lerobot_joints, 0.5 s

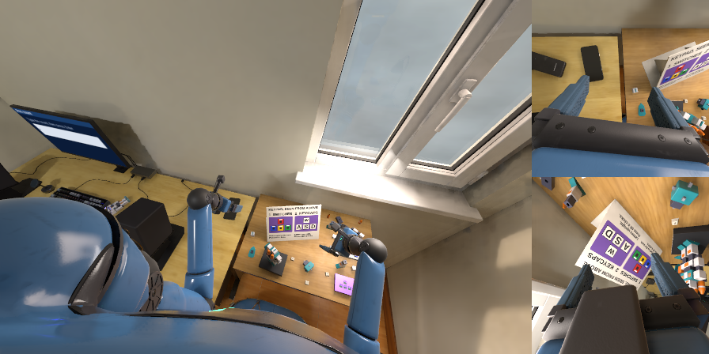R joints 6 -9 115 27 -82 99, 471 -155 965, 43 41 -80, -90 29 -33, 94. L joints 20 -5 128 16 -95 153, 467 291 1039, 51 -11 -85, -21 -98 -1, 94. Torso joints 788. Base. Camera 105 21 1711, 63 18 -76, 28 -96 0
{"right_j1.pos": 5.9, "right_j2.pos": -8.7, "right_j3.pos": 115.4, "right_j4.pos": 27.3, "right_j5.pos": -82.0, "right_j6.pos": 98.8, "right_grip.pos": 100, "left_j1.pos": 20.2, "left_j2.pos": -5.4, "left_j3.pos": 128.3, "left_j4.pos": 16.2, "left_j5.pos": -95.1, "left_j6.pos": 152.9, "left_grip.pos": 100, "t1.pos": 788.1, "forward.pos": 0.0, "left.pos": 0.0, "turn_left.pos": 0.0}

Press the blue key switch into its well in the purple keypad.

{"right_j1.pos": 11.3, "right_j2.pos": -3.2, "right_j3.pos": 109.7, "right_j4.pos": 31.9, "right_j5.pos": -91.1, "right_j6.pos": 86.4, "right_grip.pos": 57, "left_j1.pos": 20.1, "left_j2.pos": -5.4, "left_j3.pos": 128.3, "left_j4.pos": 16.2, "left_j5.pos": -95.0, "left_j6.pos": 153.0, "left_grip.pos": 100, "t1.pos": 788.1, "forward.pos": 0.0, "left.pos": 0.0, "turn_left.pos": 0.0}
